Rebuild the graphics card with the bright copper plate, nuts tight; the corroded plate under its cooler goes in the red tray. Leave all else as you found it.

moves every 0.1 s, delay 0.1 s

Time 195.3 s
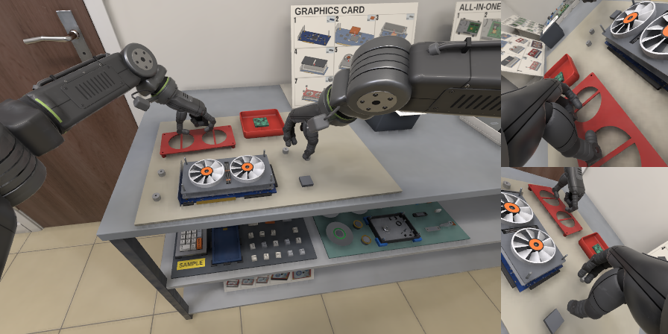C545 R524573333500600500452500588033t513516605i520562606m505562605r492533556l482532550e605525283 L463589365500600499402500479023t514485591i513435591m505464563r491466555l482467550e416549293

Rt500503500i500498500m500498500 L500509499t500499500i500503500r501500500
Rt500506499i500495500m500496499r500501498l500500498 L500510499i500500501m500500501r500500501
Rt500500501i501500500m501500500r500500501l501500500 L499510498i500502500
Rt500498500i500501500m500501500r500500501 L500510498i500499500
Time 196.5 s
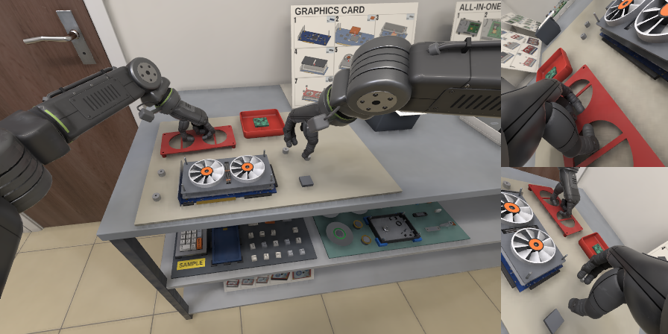C545 R524573333500600500452500588030t512518604i520560605m505560605r492534556l482533550e605525283 L463595365500600499402500479009t514476589i515446590m505464560r492466553l482468549e416552293

Lt501495499r500500498
Li501505499m500500497r500500498l500500498
Lt501495498i501506498r500500498l500500498
Lt501494498m500500497r500500498
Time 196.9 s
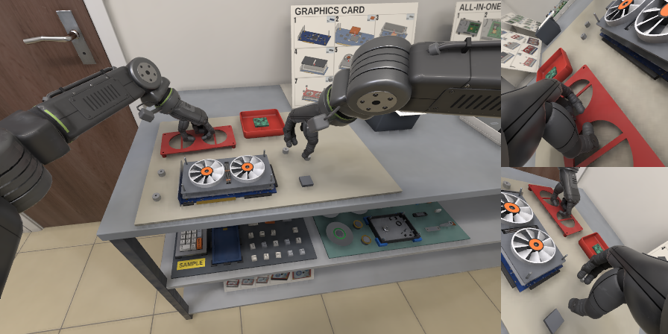C545 R524573333500600500452500588030t512518604i520560605m505560605r492534556l482533550e605525283 L463595365500600499402500479007t515475590i515446591m505463557r492467551l483467547e416552293

Lr500500498l500499498
hold
Lt500494498m500499498r500499498
L499496499
L499492498e501495500
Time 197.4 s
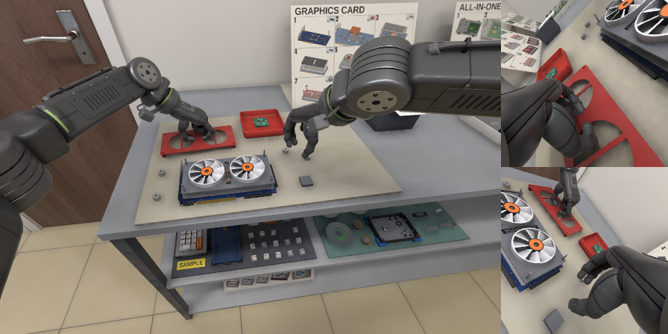C545 R524573333500600500452500588030t512518604i520560605m505560605r492534556l482533550e605525283 L463595365500600499402500479007t515474590i515447591m505463553r492466548l482466544e416552293

L500488498e501492499
L500483499t500496499i500504499r500499500l500499499e503491500
L500475499t501497499m500500502l500499500e505487501
L500467499
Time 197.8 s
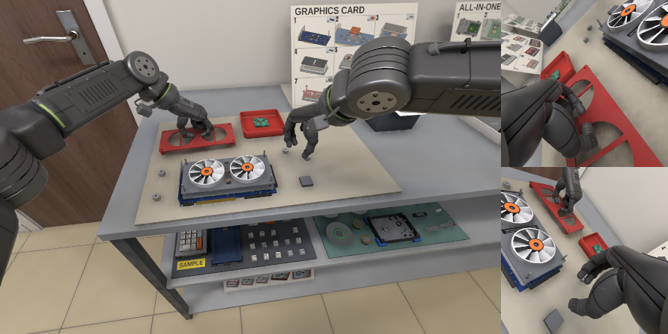C545 R524573333500600500452500588030t512518604i520560605m505560605r492534556l482533550e605525283 L463591365500600500402500479007t514474590i515447591m505462553r492465548l482466543e416550293

L500462498m500500503r500500502l500500502
L500463498
L499473498
L500485499
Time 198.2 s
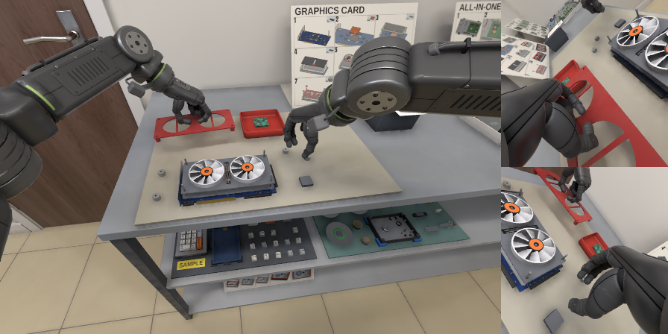C545 R524573333500600500452500588030t512518604i520560605m505560605r492534556l482533550e605525283 L463580365500600500402500478007t515474590i515447591m505463556r492465550l482466545e417545293

hold
hold
hold
L499499498
L503499492
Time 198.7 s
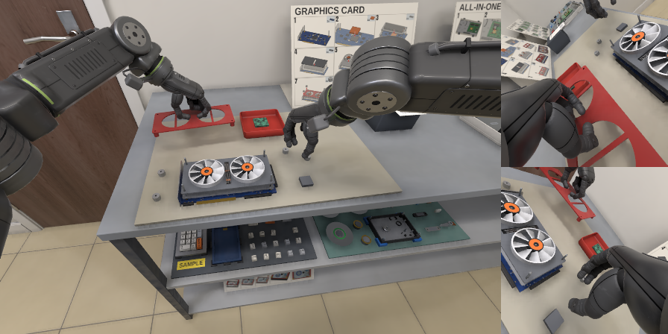C545 R524573333500600500452500588030t512518604i520560605m505560605r492534556l482533550e605525283 L463577365500600499402500479007t515474590i515447591m505462556r492465550l482466545e418543293

L511499481501501500500
L519499469501502500500e478494489
L524499460501503500500
L527499455501503500500
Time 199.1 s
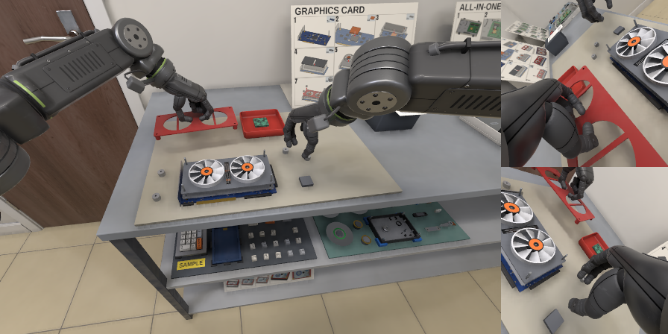C545 R524573333500600500452500588030t513518604i520560605m505560605r492534556l482533550e605525283 L466577361499600500402499479007t515474590i515447591m505462556r492465550l482466545e414542291

L528499453500503500500
L529499452500503500500
L529499452500504500500e488493491
L528499454e491492492
